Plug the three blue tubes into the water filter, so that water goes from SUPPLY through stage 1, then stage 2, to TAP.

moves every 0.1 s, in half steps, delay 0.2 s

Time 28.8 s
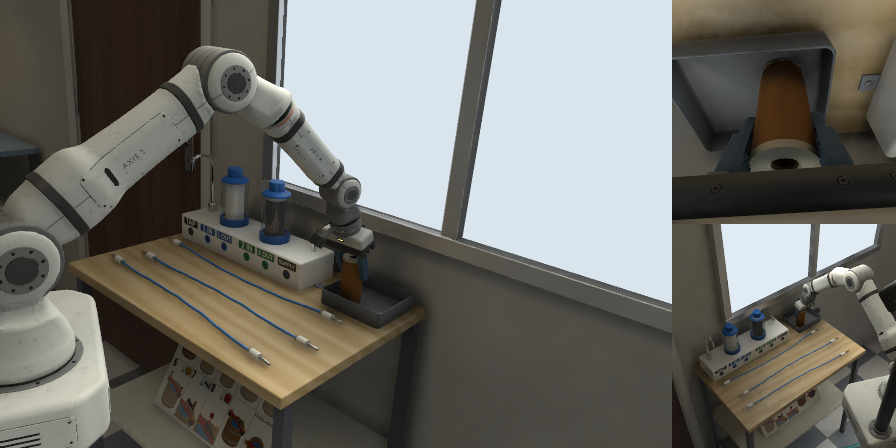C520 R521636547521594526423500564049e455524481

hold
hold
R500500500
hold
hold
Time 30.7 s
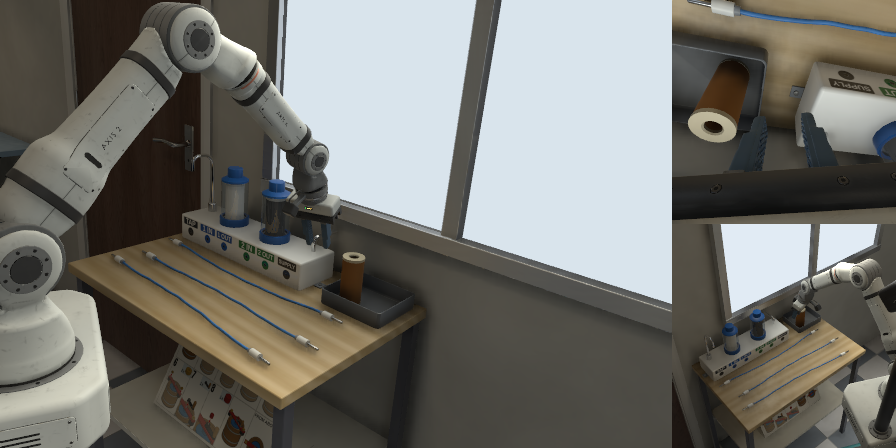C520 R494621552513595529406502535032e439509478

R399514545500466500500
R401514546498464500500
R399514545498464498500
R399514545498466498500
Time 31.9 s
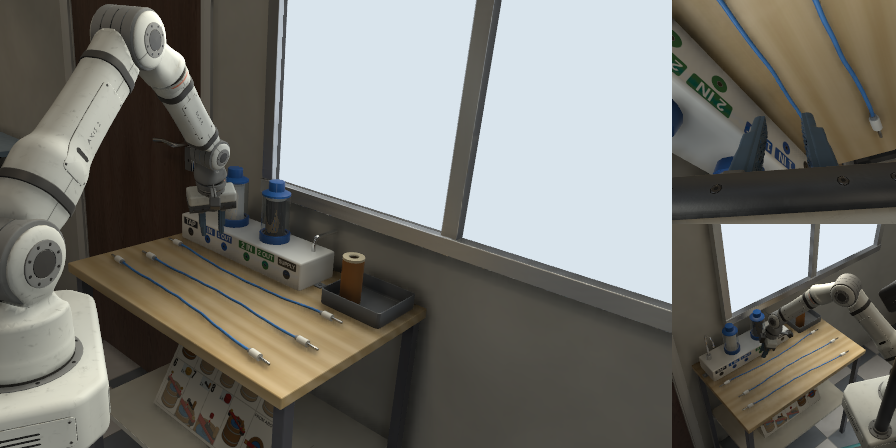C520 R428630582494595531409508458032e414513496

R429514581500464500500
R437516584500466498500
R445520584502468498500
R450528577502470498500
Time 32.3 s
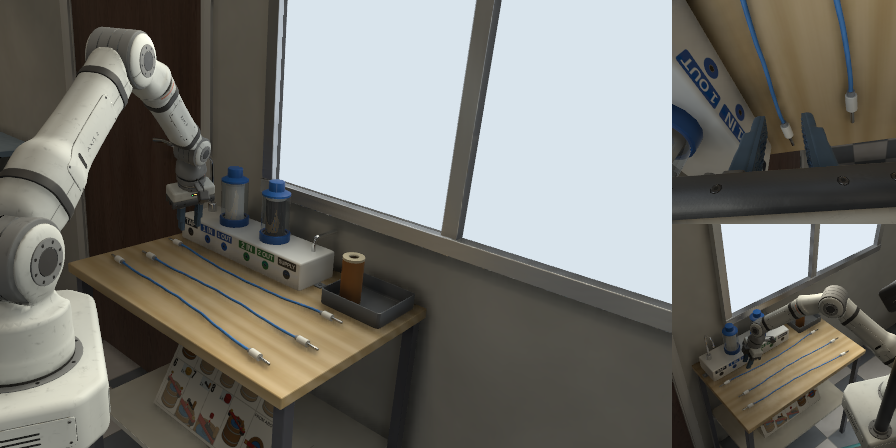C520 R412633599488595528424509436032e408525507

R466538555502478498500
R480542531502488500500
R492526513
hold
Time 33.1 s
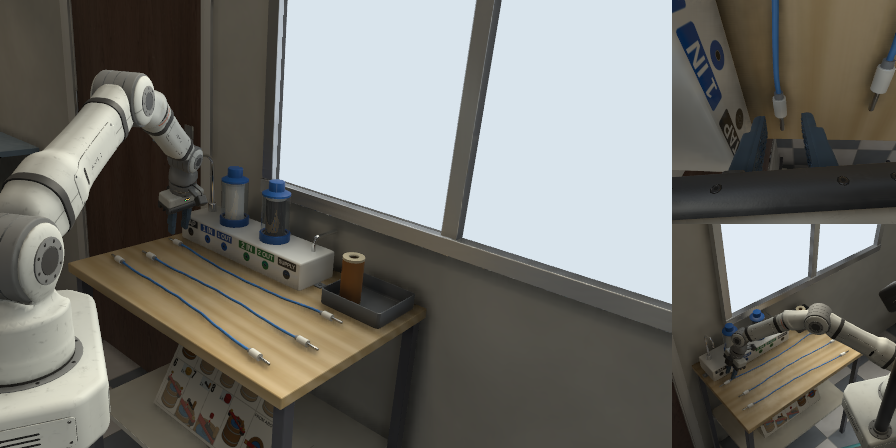C520 R403641612484595526436510424032e405540516

R499538516497504495500
R499546518
R497540516500502498500
R498530510500502498500
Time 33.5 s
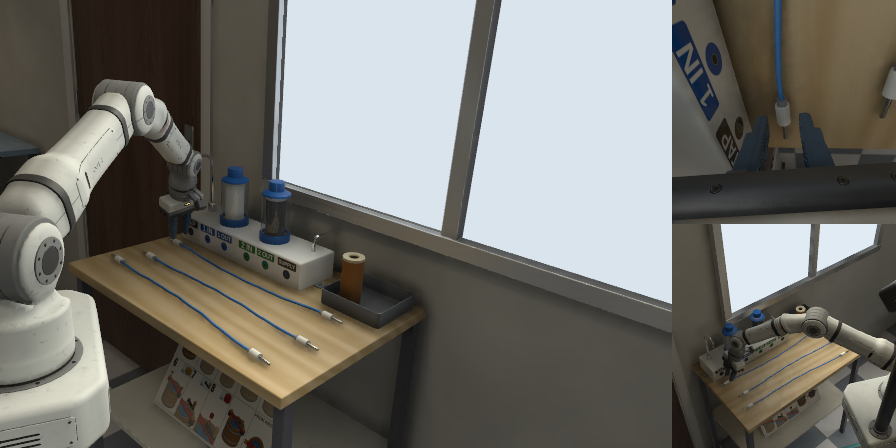C520 R403648615486596525435510425028e404547519

R497522508
R497512504
R500502500
hold
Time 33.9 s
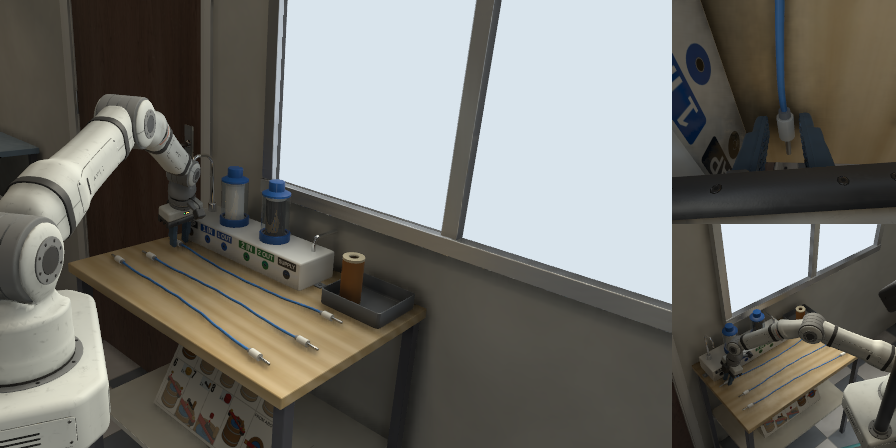C520 R403653616487596525435511425028e404552521

R500500500500500500472
R500500500
hold
hold
hold
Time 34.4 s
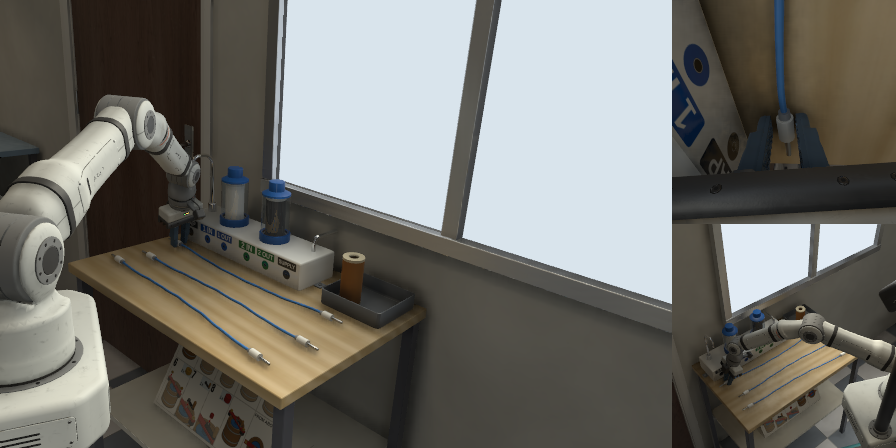C520 R403653616487596525435511425017e404552521

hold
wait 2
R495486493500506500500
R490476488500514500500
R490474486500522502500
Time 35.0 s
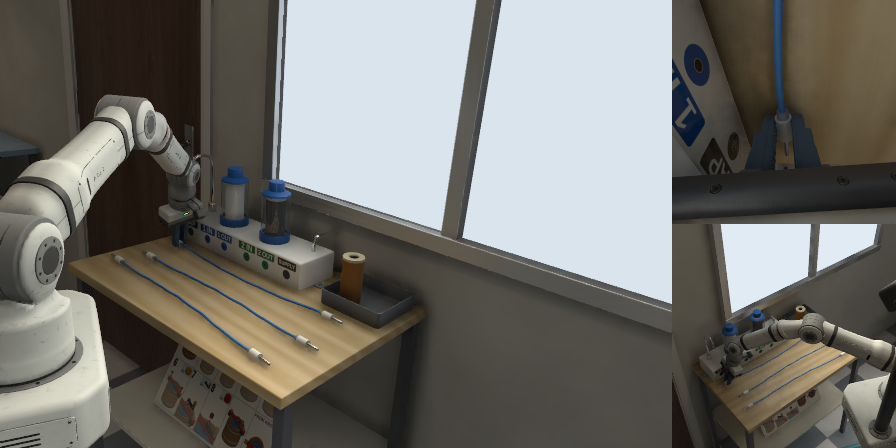C520 R403653616487596525434510426014e404552521

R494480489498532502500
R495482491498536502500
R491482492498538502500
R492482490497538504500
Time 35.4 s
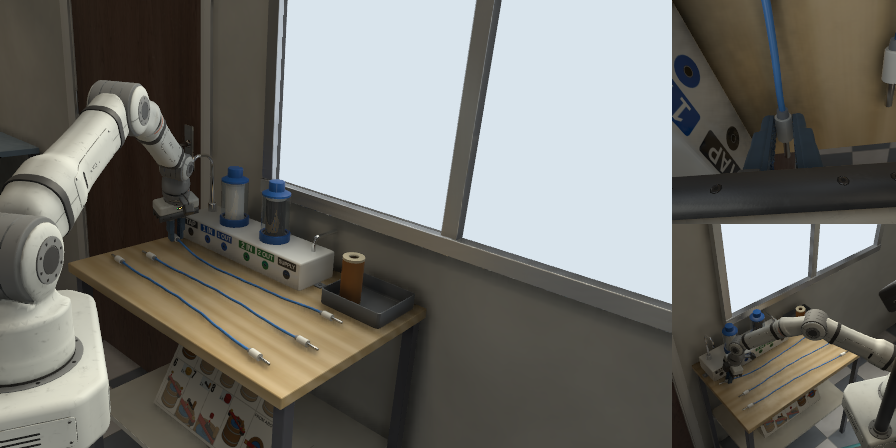C520 R401648614491596526421509440016e402545518

R493482491499538504500
R493482491500538502500
R492484490500538502500
R492484490500538502500
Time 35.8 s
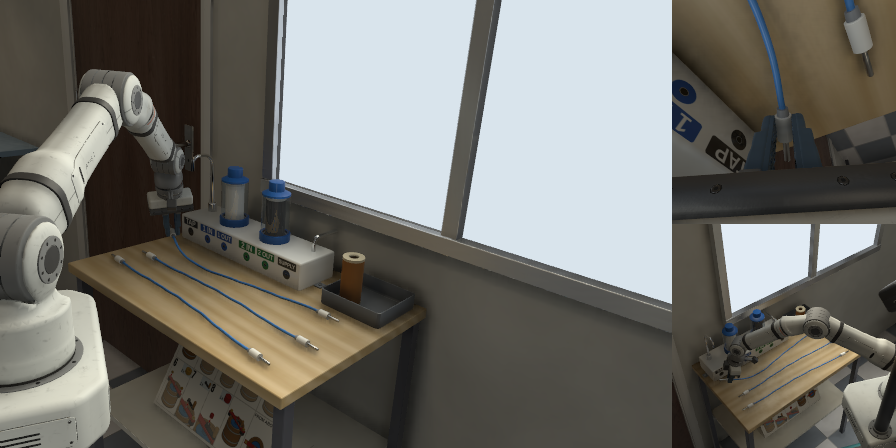C520 R400644612497596527407507465014e399540517

R492484490499538504500
R490484490499538504500
R490486490500538502500
R488488490500538502500
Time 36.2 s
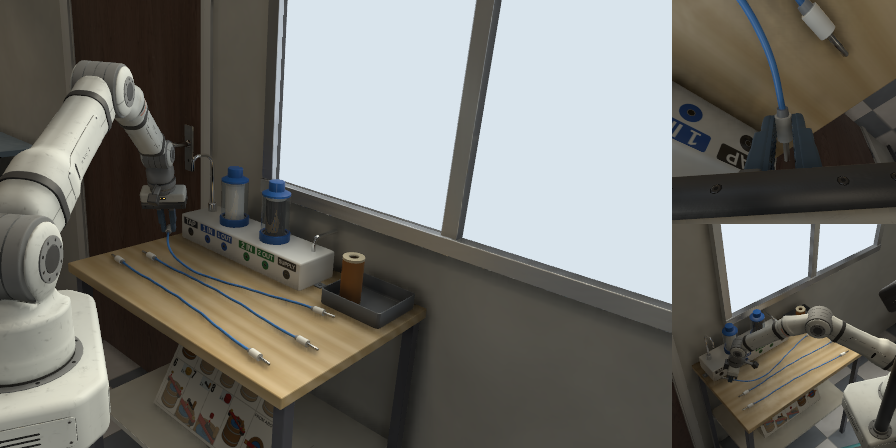C520 R397640609504596526400505497014e395536514

R485492491499538504500
R487500496501538504500
R492506501502538502500
R499512506502538502500
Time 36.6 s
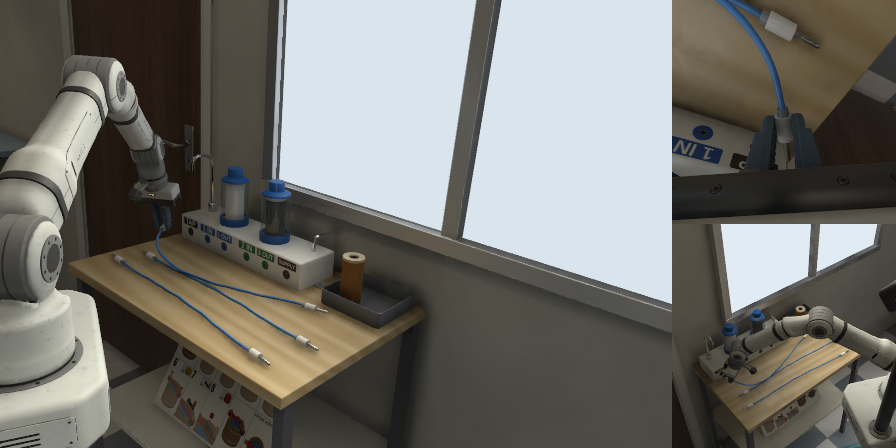C520 R395639608509597525402503522014e393534514

R507516509502538502500
R510516510502536502500
R510512510502534502500
R509512508502528502500
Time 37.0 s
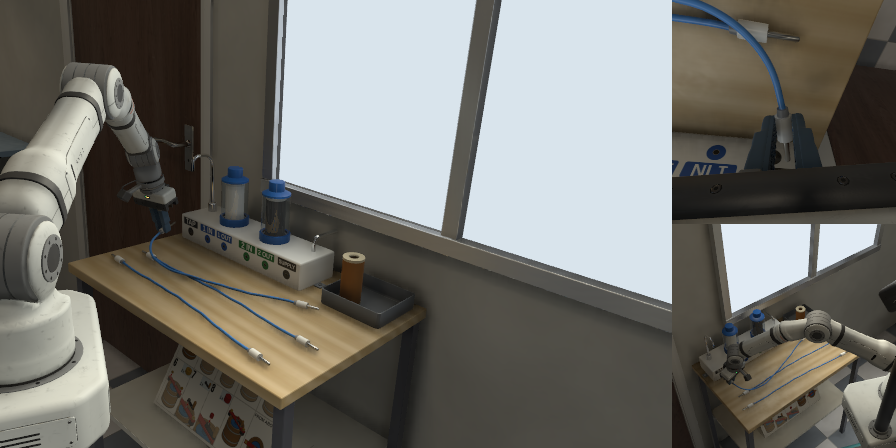C520 R395642609514596522413502549014e391538515

R507510505502520502500
R503506505
R502500502500502500500
hold
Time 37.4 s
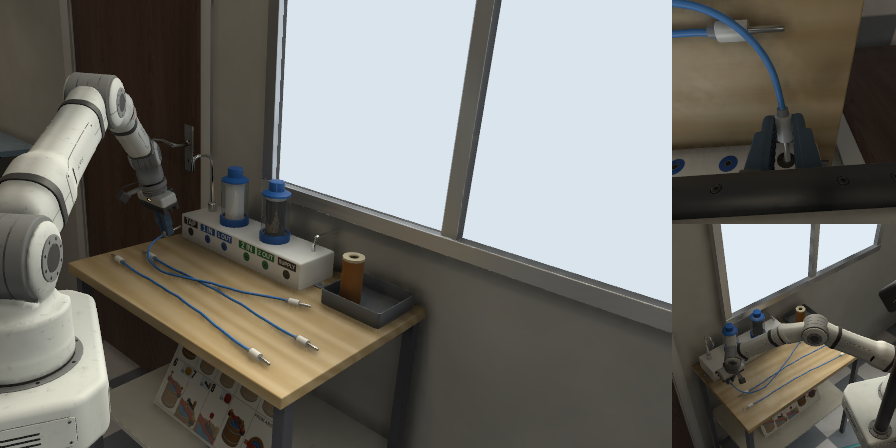C520 R397644611517596520423500564014e391543518

hold
hold
R504508503
R509514506
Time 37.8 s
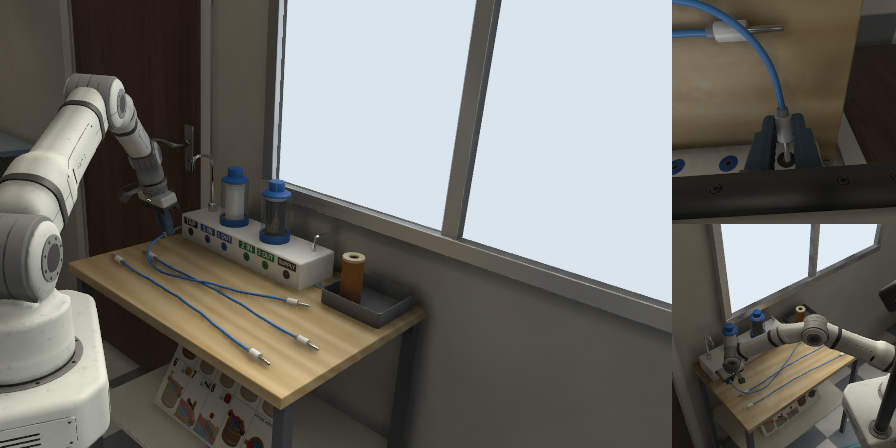C520 R397644611517596520423500564014e391543518

R513516508
R512512510500502500500
R512506512
R514502515
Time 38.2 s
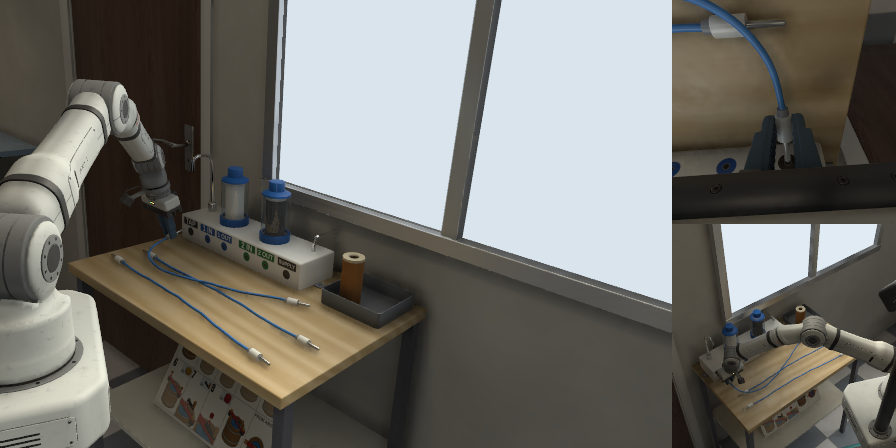C520 R399647613517597520424500564014e392546519

R513502517
R514500515
R512500514
R512498514
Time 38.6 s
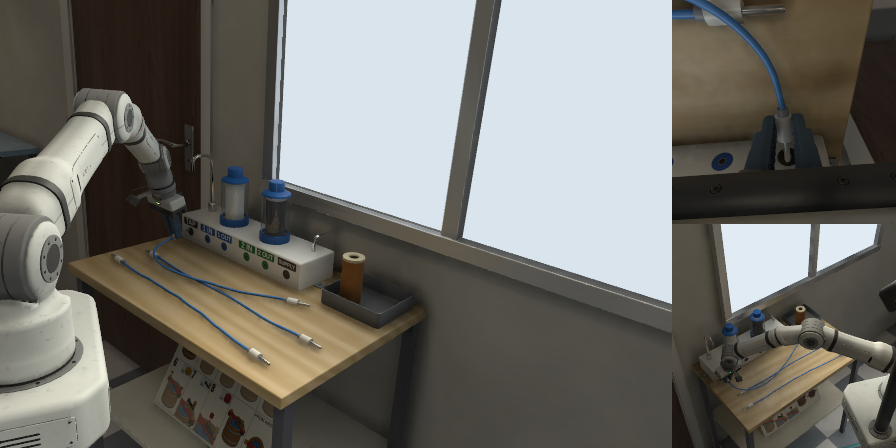C520 R402648616517597520424500565014e394550521

R515498517
R517500519
R519500520
R517498519
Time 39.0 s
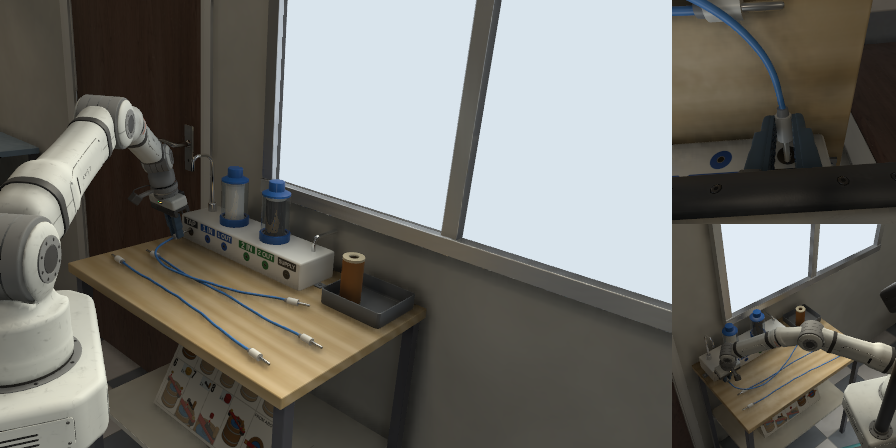C520 R402648616516597518424501565014e394553521

hold
hold
R504494503
R490494488
R477496472
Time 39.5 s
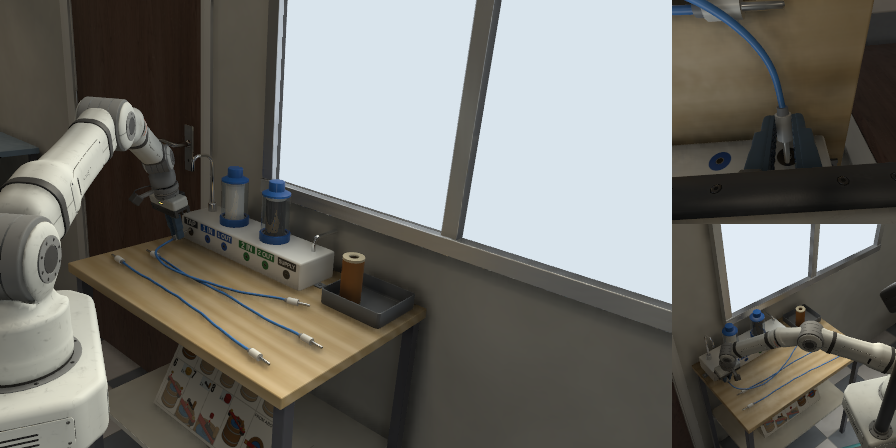C520 R402648616516597518424501565014e394552521

R468498464
R477500478
R493500493498500502500
hold
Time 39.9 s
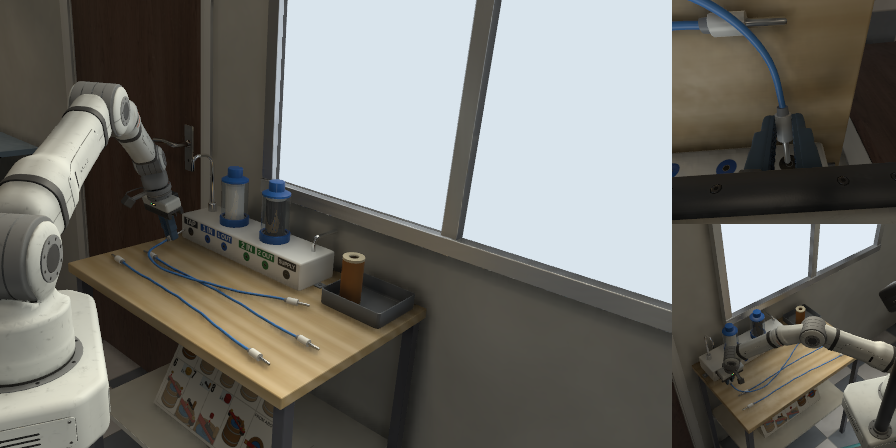C520 R398647612517596520424500565014e392545519

R502500500500500500500
hold
R500500500500500500500
R502498502495500505500
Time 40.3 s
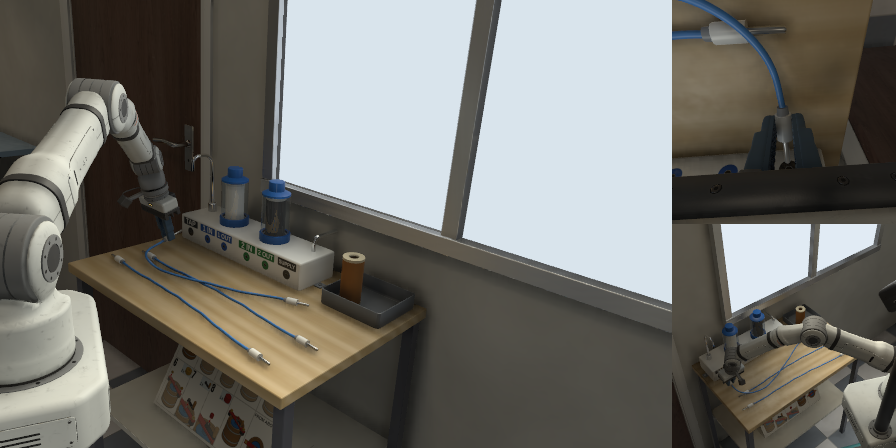C520 R398648611517597520424500565014e392545518

R504498503488500510500
R505498505486500512500
R503500505486500512500
R503498505486500512500
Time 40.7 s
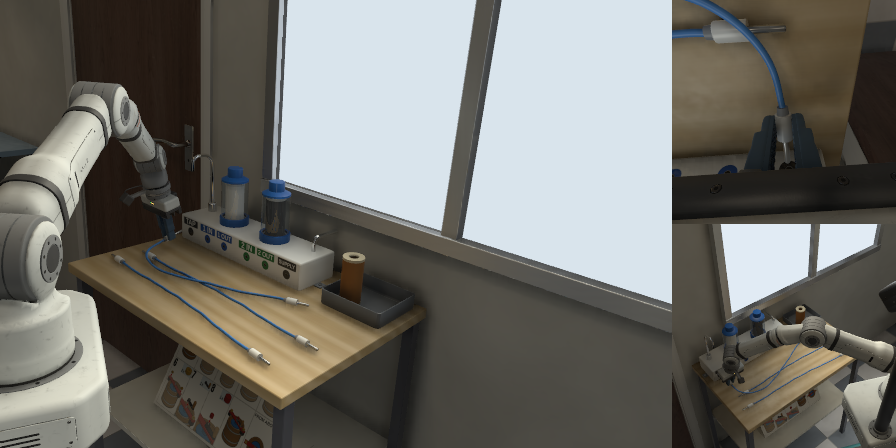C520 R398647611512598514424500565014e394549520

R504498503488500512500
R505500505488500512500
R505500507488500510500
R510500512
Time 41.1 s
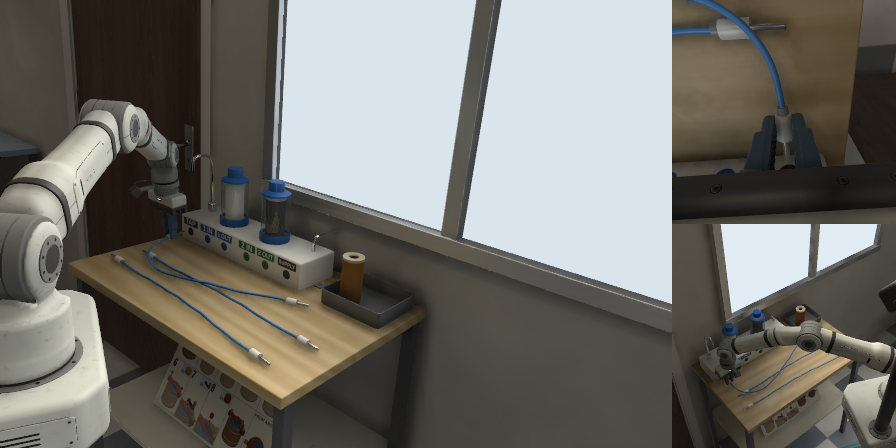C520 R399647612503600504424500564014e397558523

R514498515
R516498515
R513500517
R513502517
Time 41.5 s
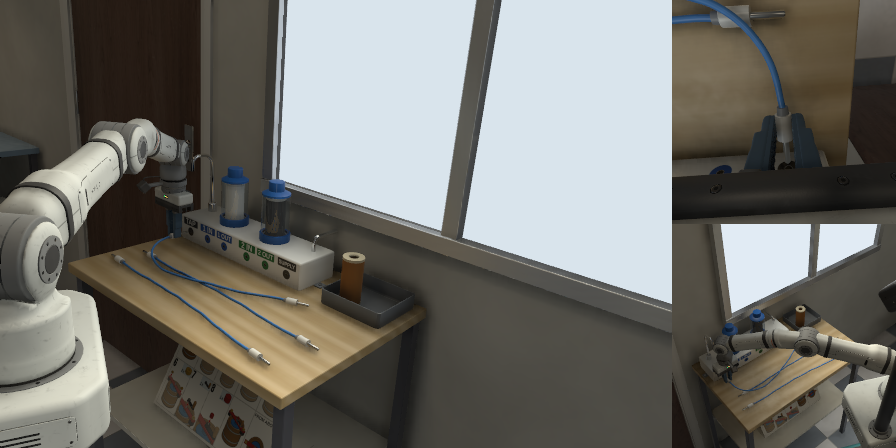C520 R401647615500600500424500564014e399569525

R512500512500500500500
hold
R506498501
hold
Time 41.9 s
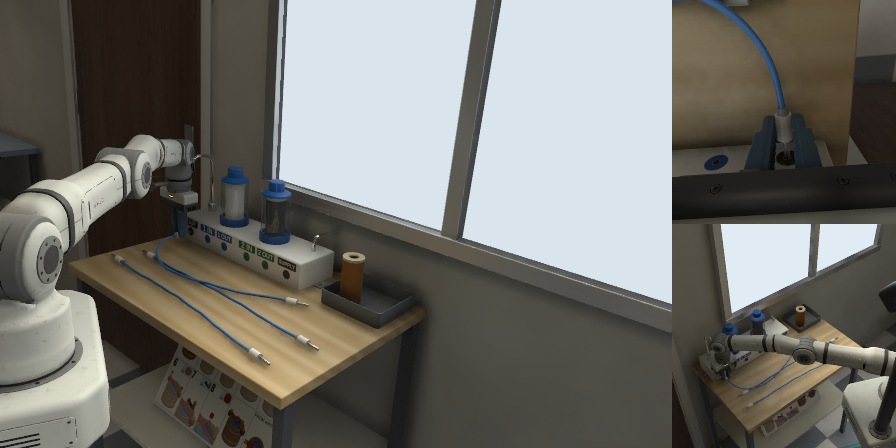C520 R403647618499600499423500564014e400582526

hold
hold
hold
R506498499
hold
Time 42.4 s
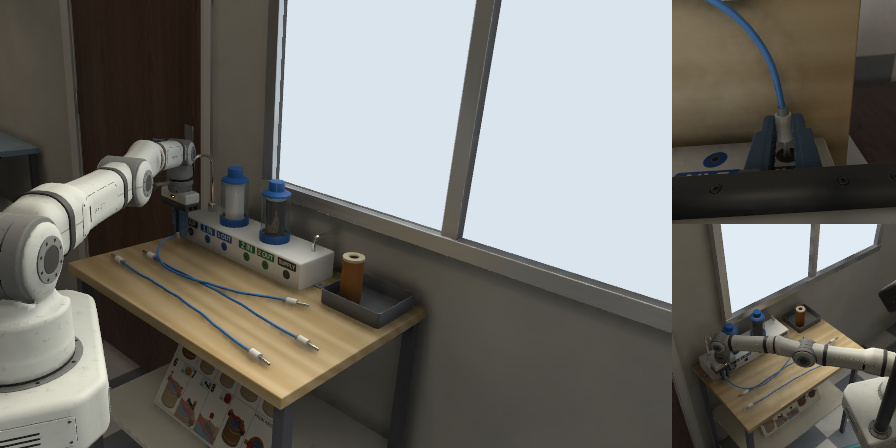C520 R404647618499600499423500564014e400583526

hold
R495498491
R485498479498502500500
R477498470
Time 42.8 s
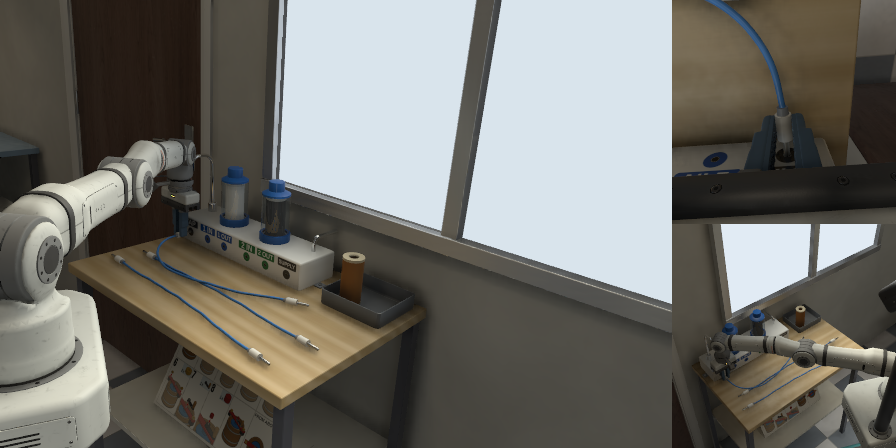C520 R403647618499600500423500564014e400578526

R475498469
R476496474498500502500
R487494483495500505500
R495494493495500505500
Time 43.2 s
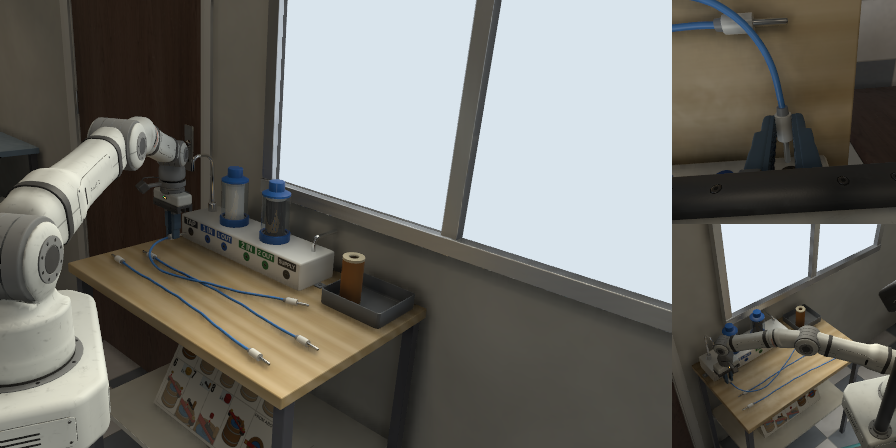C520 R399647612499600498423500564014e398563524

hold
R500498500
R505500505
R508502510
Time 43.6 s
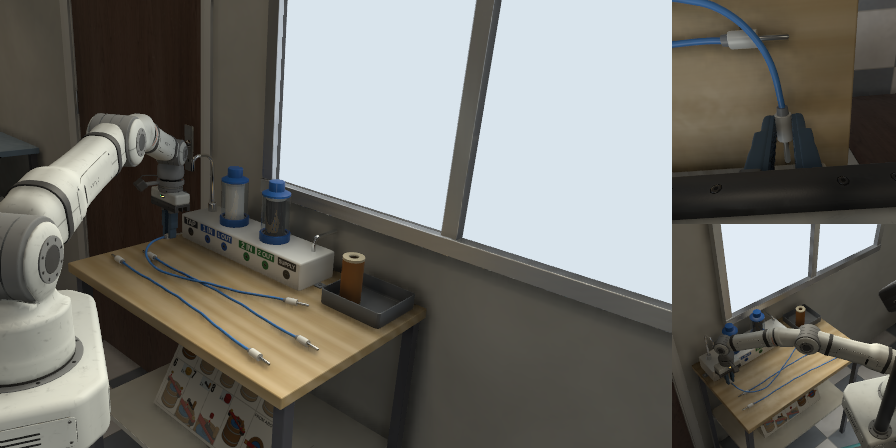C520 R398646611497600496423500564014e398561524

R507500507
R505498505
R503500505
R503502505
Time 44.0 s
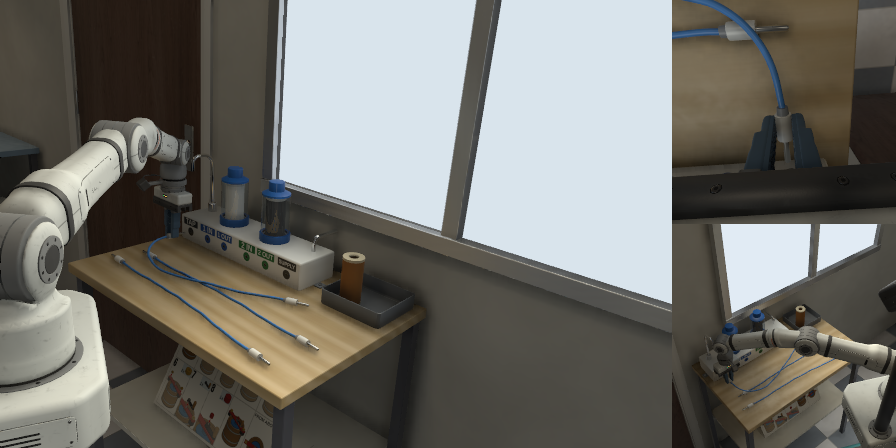C520 R399646612497600496423500564014e399565524

R503498505
R505498505
R505500505
R503502505502500498500
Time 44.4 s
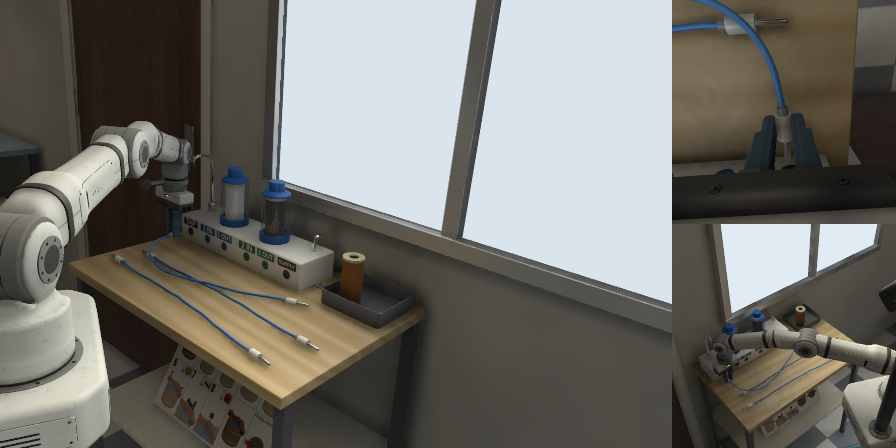C520 R400646613497600496423500564014e399569525

R503498505
R503498505
R505500505
R505500505
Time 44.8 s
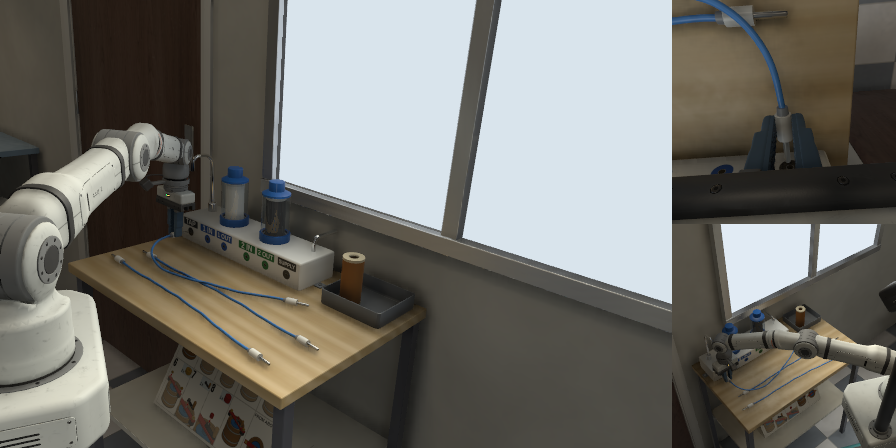C520 R401646615497600497423500564014e399570525

R504500503
R503500505
R503498505
R506500503
